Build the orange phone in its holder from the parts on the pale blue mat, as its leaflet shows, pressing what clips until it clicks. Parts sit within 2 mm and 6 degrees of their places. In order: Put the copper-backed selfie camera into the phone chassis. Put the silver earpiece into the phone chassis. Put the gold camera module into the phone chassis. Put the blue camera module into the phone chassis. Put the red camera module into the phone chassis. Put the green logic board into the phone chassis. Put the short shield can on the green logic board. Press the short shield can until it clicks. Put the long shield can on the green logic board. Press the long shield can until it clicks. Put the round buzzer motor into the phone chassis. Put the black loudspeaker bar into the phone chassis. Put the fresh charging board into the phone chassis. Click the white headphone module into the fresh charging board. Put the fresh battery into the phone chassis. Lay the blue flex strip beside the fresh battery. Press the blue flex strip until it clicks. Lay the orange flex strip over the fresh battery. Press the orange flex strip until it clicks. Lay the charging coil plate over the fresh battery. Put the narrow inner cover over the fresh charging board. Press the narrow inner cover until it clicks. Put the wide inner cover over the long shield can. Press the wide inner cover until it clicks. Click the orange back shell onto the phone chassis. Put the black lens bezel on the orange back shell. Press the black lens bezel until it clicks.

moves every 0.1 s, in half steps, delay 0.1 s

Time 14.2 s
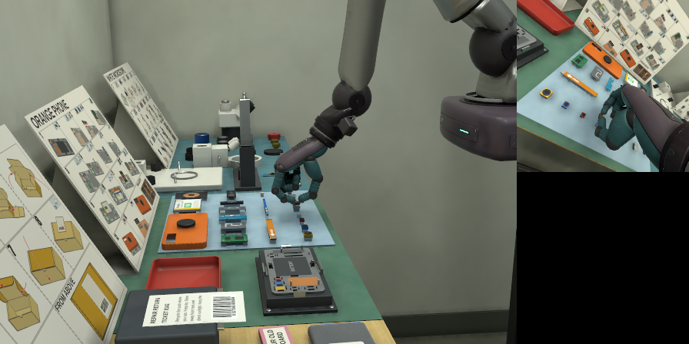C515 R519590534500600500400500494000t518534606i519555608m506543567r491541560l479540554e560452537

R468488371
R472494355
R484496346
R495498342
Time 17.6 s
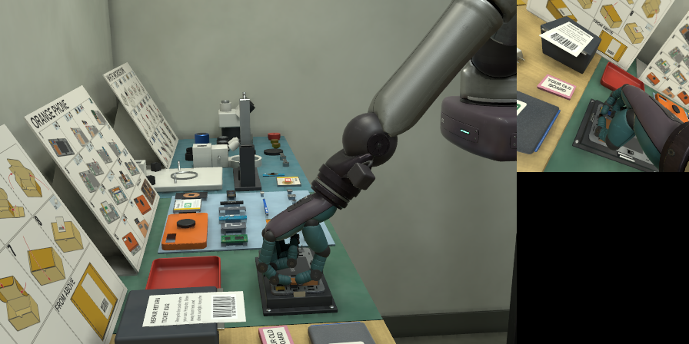C515 R513593446500599486400500500000t518534606i519555608m506543567r491541560l479540554e598476468

hold
hold
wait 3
Rt500502499i500498499
Rt500499500i500499500
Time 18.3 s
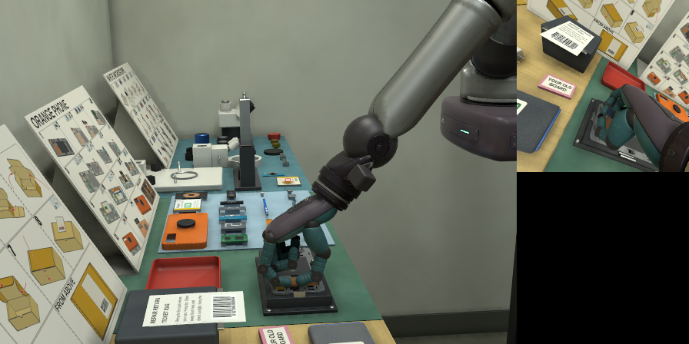C515 R513594446500599486400500500000t518534606i519555608m506543567r491541560l479540554e598476468

Rt500498500i500502500
Rt500495500i500505500
Rt500497500i499507500m500500501r500500501l500500501
Rt500499500m500500504r500500502l500499502
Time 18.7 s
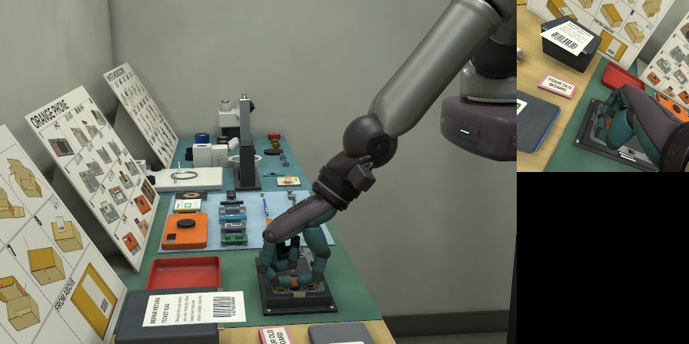C515 R513594446500599486400500500003t518532606i519556608m506543567r491541560l479540554e598477468

Rt500502500m500500505r499500503l500498503
Rm500500505r499501503
Rt500501500m500500502r499500503l500500502
R501494502m500500502r500500502l500500502
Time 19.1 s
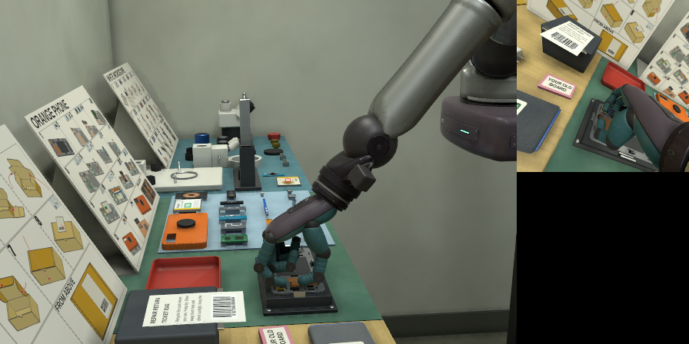C515 R513594446500599486400500500005t518532606i518562608m506543572r490541563l479538557e598477468

R501488508500502500500r500500502
R502482518500506500500r500500501l500500502
R506480538499516498500r500499501
R510480562501526497500r500499501
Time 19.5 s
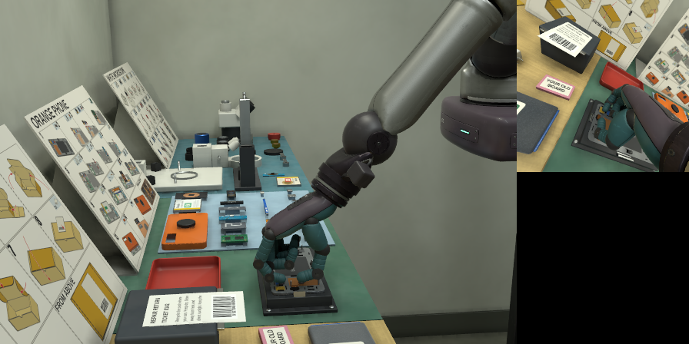C515 R513592447500599486400500501005t518532606i518562608m506543574r490541565l478539559e599476468

R510482590501538497500
R513486617503548497500e561534473
R513490638502556495500e554544472
R515496650502560495500
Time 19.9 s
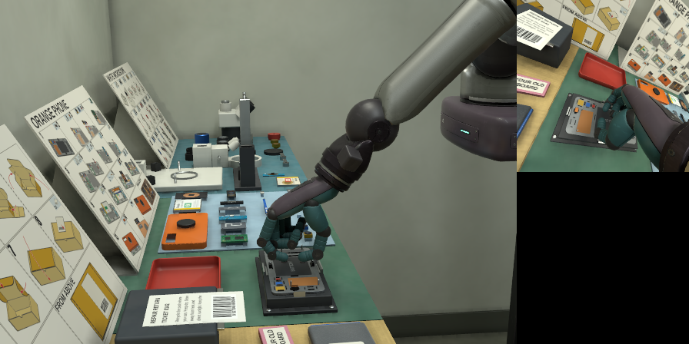C515 R514589461499599487402502522005t518532606i518562608m506543574r490540566l478539560e607478465

R514498655502564495500
R515498656504564494500
R516498658506566493500
R516498658506566493500e477554485
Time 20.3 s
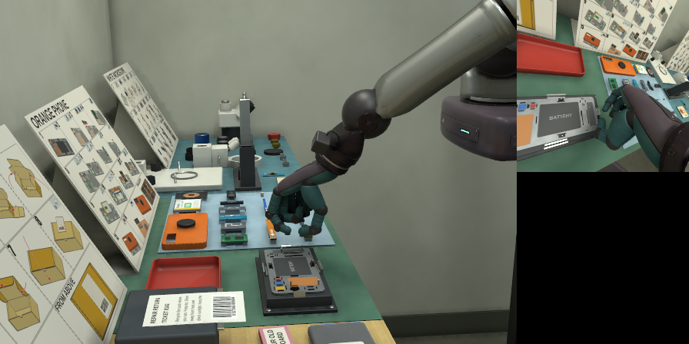C515 R517589488497599489418504557005t518532606i518562608m506543574r490540566l478539560e611485462

R516500658507566495500e467560485
R515500656507564495500e450556491
R514500655509564495500e435556496
R515502652509562495500e419550506
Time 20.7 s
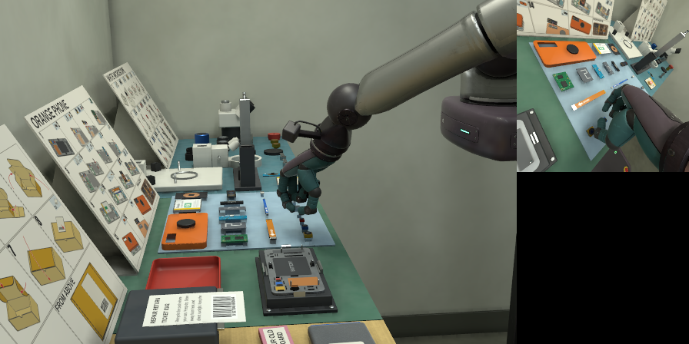C515 R519589516497600493447504585005t518532606i518562608m506543574r490540566l478539560e605494459

R515504639507556495500e419548511
R512512619505548496500
R510516592505538496500
R507520566503528497500
